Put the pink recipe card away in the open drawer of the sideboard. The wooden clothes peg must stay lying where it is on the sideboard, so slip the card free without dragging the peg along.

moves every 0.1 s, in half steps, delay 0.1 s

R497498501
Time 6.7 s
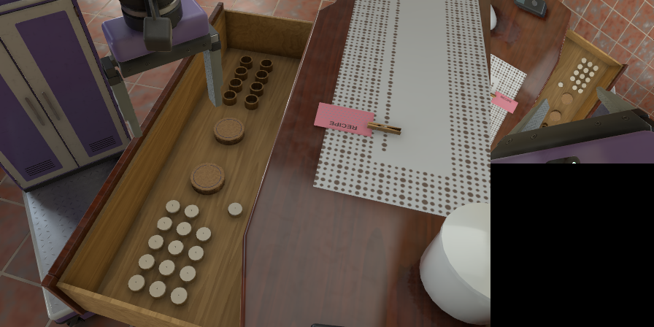C553 R473598344500600500412500452110e404537295

R501498503
R512504507499496497500e515516501
R529514515499490497500e537534505
R542524524498486495500e553560506
R555532535496482494500e567574514
R558542544496480494500e578584526
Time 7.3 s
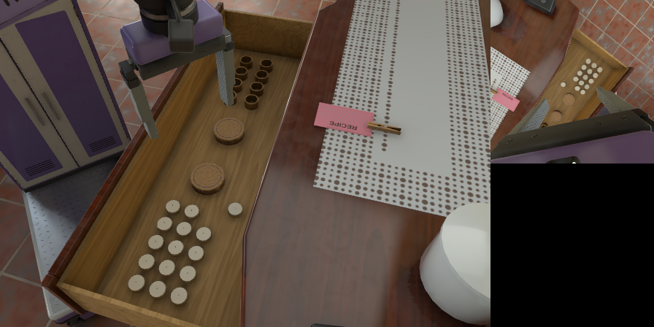C553 R479601347502600499416501446110e411544296

R554546549497482497500e577584534
R546544549497486497500
R536536543497488497500
R521526529497492497500
R510512514
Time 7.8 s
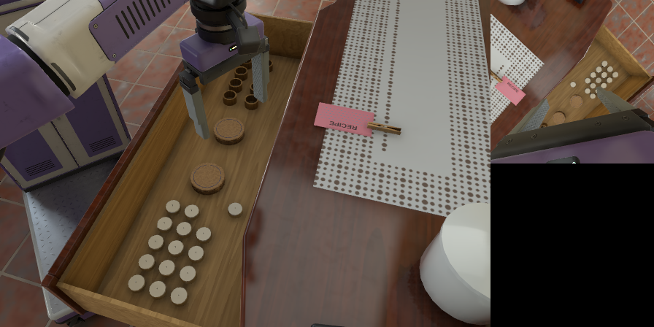C553 R493613359505600497425502434110e429561304

Re513552511
R497496501500500500500
hold
Re507554505
hold
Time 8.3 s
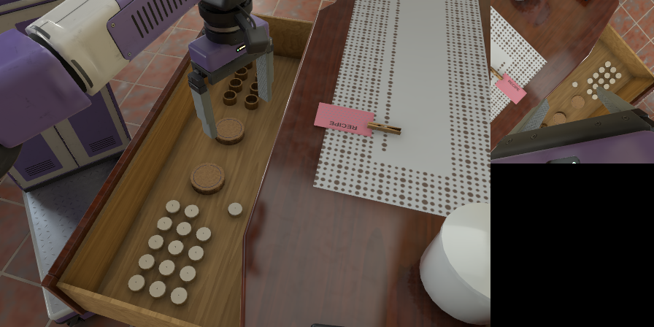C553 R495615361506600496426502433110e431561305

hold
R514504516498494499482e514484509
R530522534499488497500e528476523
R549532552498480495500
R560538562496476494500
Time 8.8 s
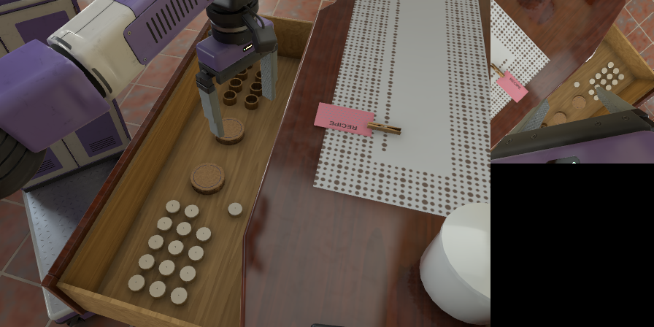C553 R498617364506600496429502430100e434565308

R566544571496474494500
R570544572496474492500
R570544572495472492500
R568542571495472492500
R568542571496474494500
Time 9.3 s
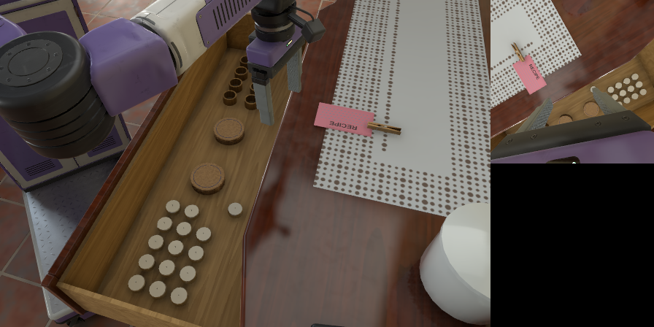C553 R516629383513599494448501415092e450568324

R569544569496474494500e544526578
R570550566496476492500
R568556554498478493500
R557554529498486495500
R544552507499494496500
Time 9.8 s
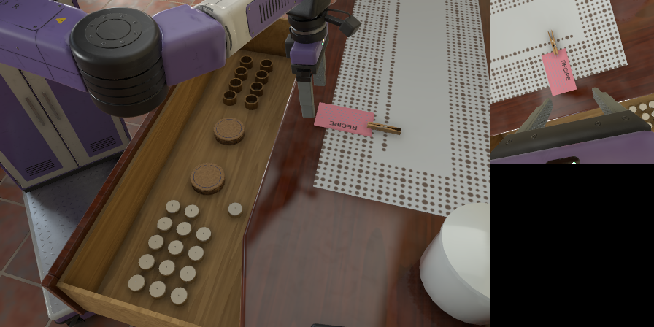C553 R535643400518598494469500405092e461574345

R529542498
R518528496501498498500
R510512497
hold
hold
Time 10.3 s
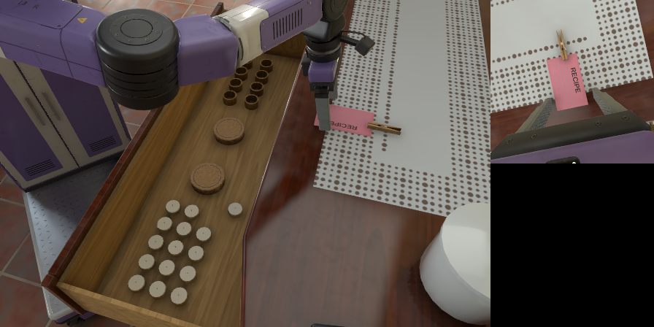C553 R543654401520598494473500404092e463579352

hold
hold
hold
R496494499
hold
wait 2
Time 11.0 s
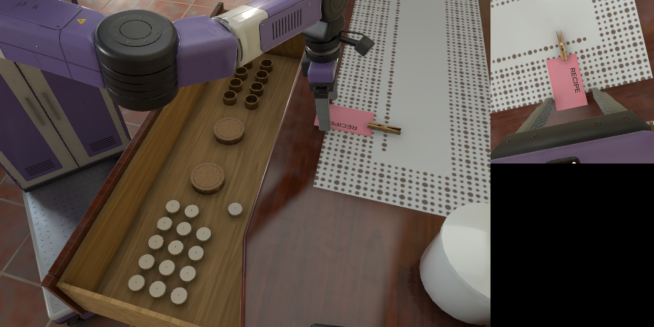C553 R543653401520598494472500404092e463579352

hold
R499500504
R500502506
R500502506
R499502504
R499502504
R501504504
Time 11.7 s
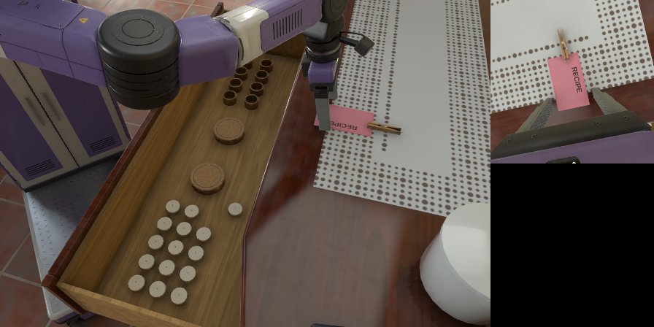C553 R543655402520598494473500404092e463580353

R499504502
R498506499
R498506499
R497506501
R497506501
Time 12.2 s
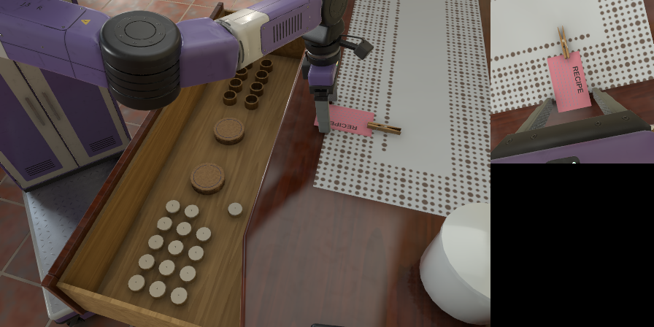C553 R544657402520598494472500404092e463581354

R498506499
R498496499
hold
hold
hold
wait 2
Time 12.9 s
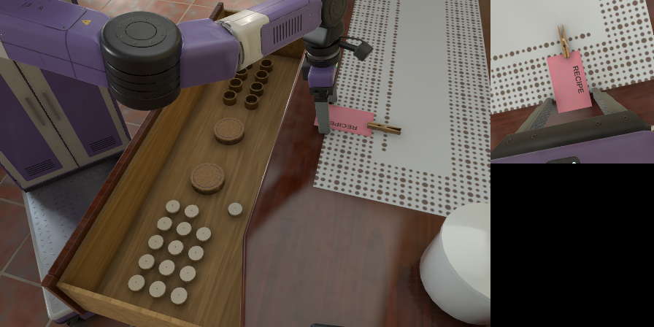C553 R544657402520598494472500404092e463581354

R498496499500500500483
hold
hold
hold
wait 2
R498484499503502514500
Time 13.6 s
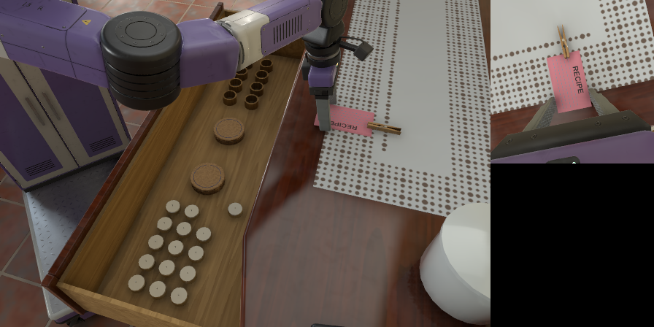C553 R544657402520598494472500404076e463581354

R501470498507502528500
R502466501510500531500
R500470500509498529500e520474592
R490476503507500522500
R473486509502500511500
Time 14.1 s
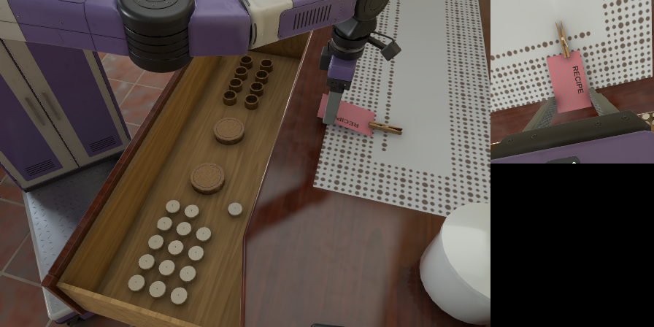C553 R544651402496600501472500404076e467577369

R454496509
R435492515
R422492521499500496500
R417492523497500490500
R415492523497502486500
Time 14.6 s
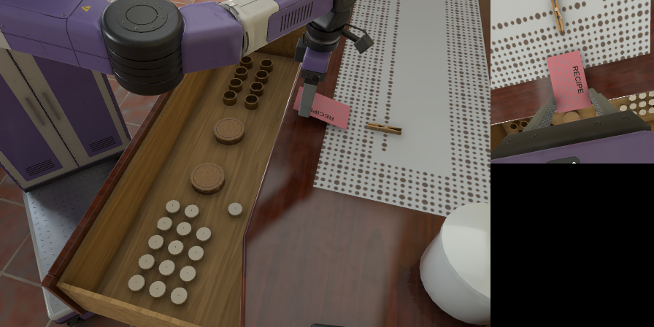C553 R529650407496600501473500404076e464577357

R412492526497502486500
R408492526495500483500
R407492528495500483500
R407496528495500483500
R412510526495500483500
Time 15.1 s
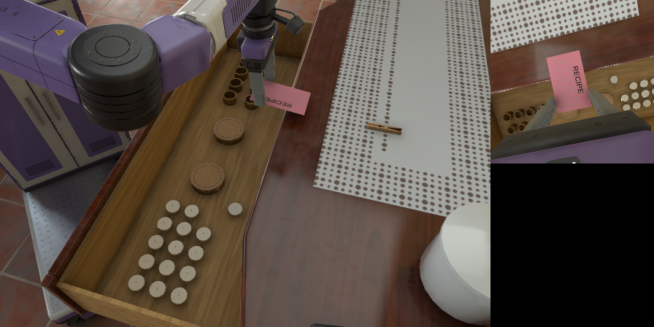C553 R505648414511599496472500404076e458578341

R422532521497500486500e492528493
R448562515498500493500e492544499
R474584508499500497500e492552505
R497594501e491550507
R512594496e488552509
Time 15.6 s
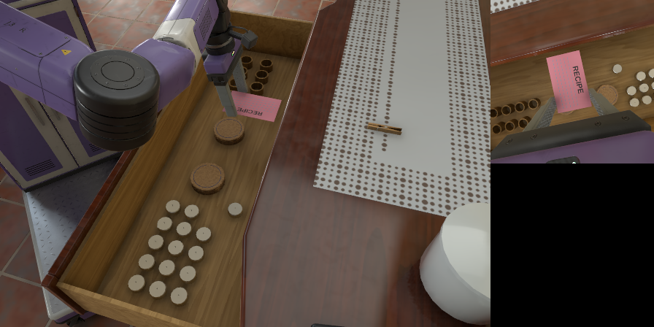C553 R491661418520598494472500404076e456586340

R524590492
R534588489
R540586489
R538582490
R524574492
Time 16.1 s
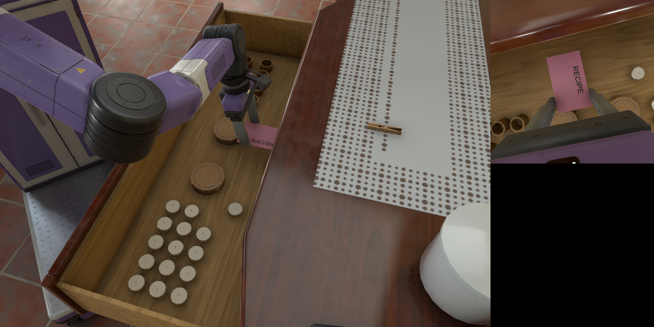C553 R500689415519598493472499404076e454598344

R512562496
R505544498
R500528500
R500512500
hold
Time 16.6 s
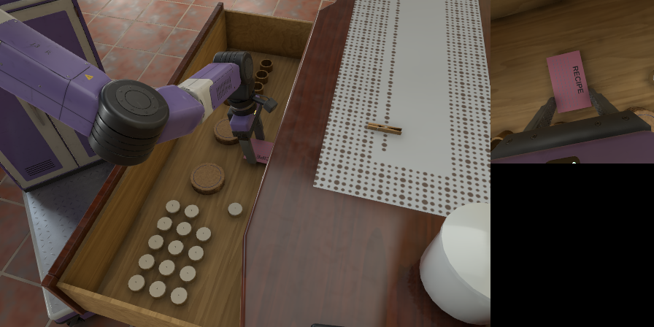C553 R503703414520598494472499404076e453605348

hold
hold
R498498499
R498502499
R498504499
R498504499
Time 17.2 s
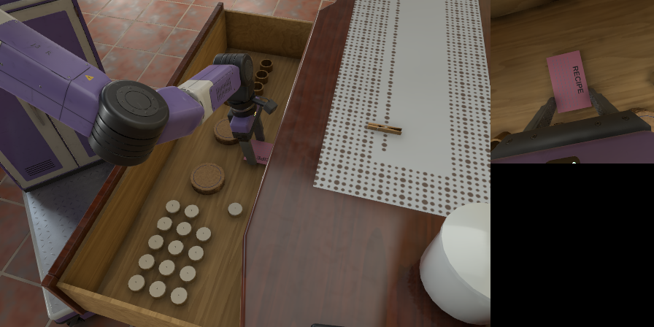C553 R503704414520598494472500404076e453605348

R498504499
R497506501e494512500
R498496499e500500500
R498496499
hold
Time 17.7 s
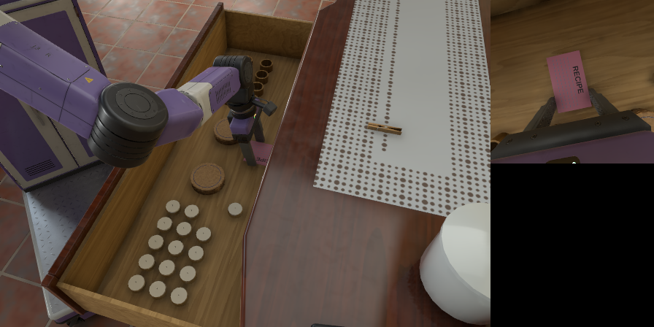C553 R503705414520598494472500404076e452606348

R497498501
hold
hold
R498496499500500500516
hold
hold
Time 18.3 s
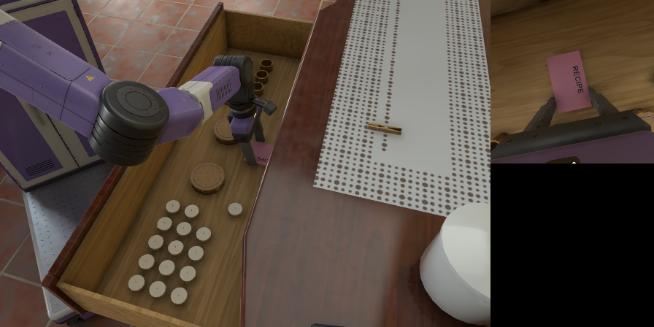C553 R503705414520598494472500404076e452606349

hold
hold
R498486499
R498466499
R497438501
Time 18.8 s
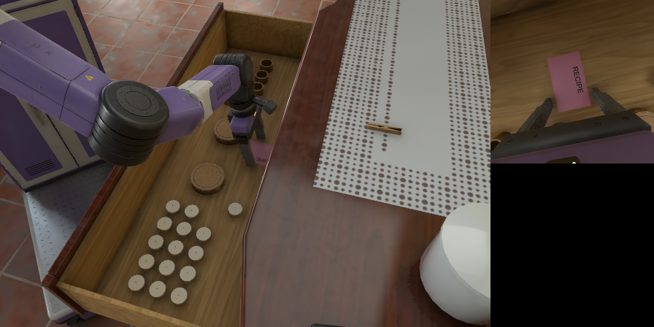C553 R503703414520598494472500404092e452605348

R497414501501500498518
R495396502
R491390501
R489390502e511448483
R489392502e509454488
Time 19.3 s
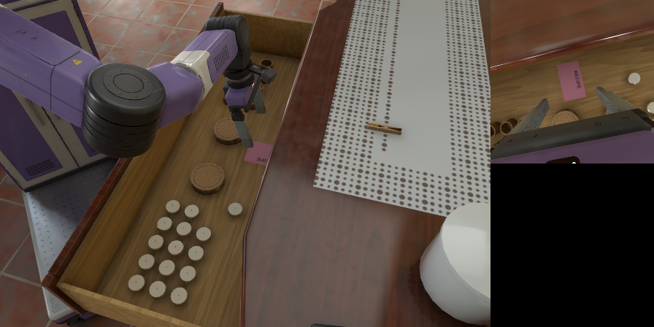C553 R502678415521598494472500404110e455593342

R491406501e508454490
R493426502
R494454500
R496480501
hold
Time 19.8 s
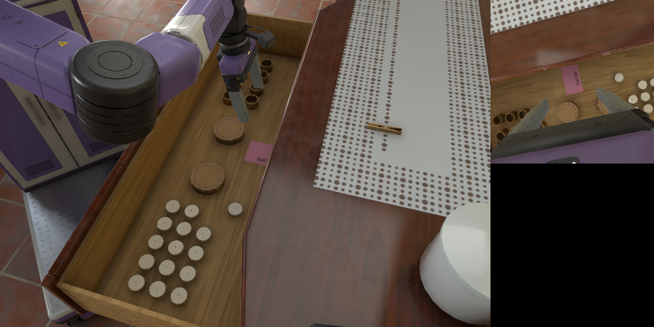C553 R500659415521598494472500404110e457582339

hold
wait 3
R500498500
hold
hold
hold
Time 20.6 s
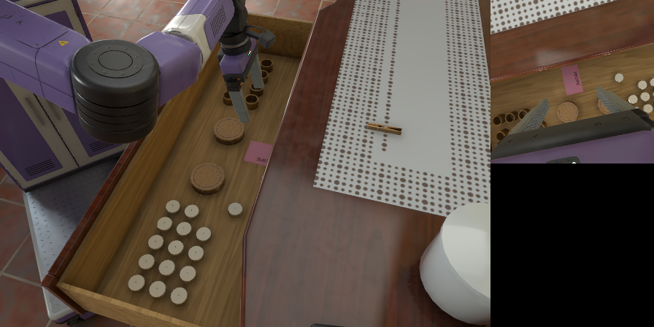C553 R500659415520598494472500404110e457582340

hold
hold
hold
hold
hold
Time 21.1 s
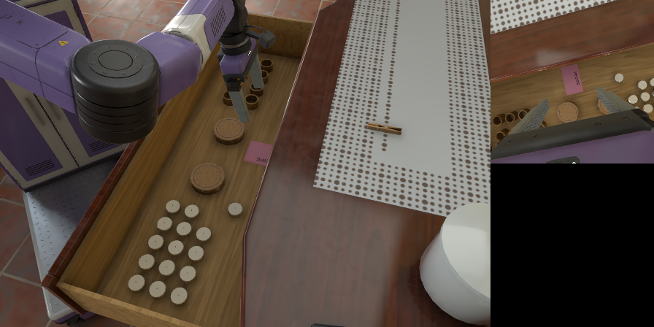C553 R500659415520598494472500404110e457582340

hold
hold
hold
hold
hold
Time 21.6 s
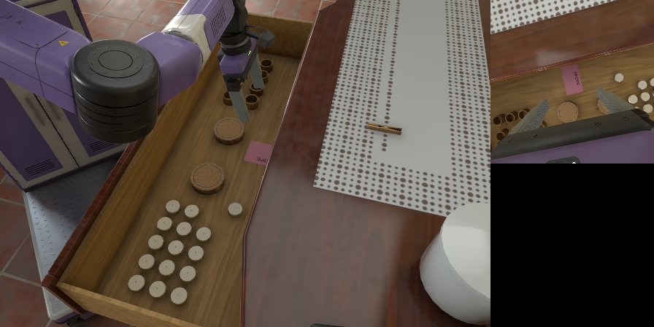C553 R500659415520598494472500404110e457582340

done
